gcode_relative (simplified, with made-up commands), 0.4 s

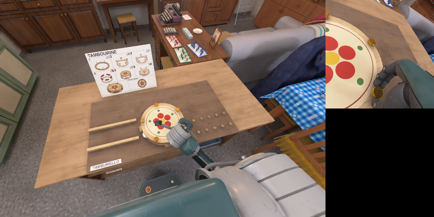R 347 -184 77, 0 0 -100, 72 -69 0, 23, tips 12 28 124, 25 64 124, 7 68 125, -10 43 56, -22 42 51. Base. Camera 118 -21 722, 52 -14 -84, -27 -96 0

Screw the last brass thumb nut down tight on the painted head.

G91 G1 X6.4 Y-22.3 Z44.6 A0.0 B0.0 C6.8 S60.4
M100 (thumb) 1.5 -14.4 0.1
M100 (index) -1.1 16.0 1.1
M100 (middle) -0.6 13.5 0.0
M100 (ring) 0.2 -1.9 6.8
M100 (little) 0.1 -2.9 6.7
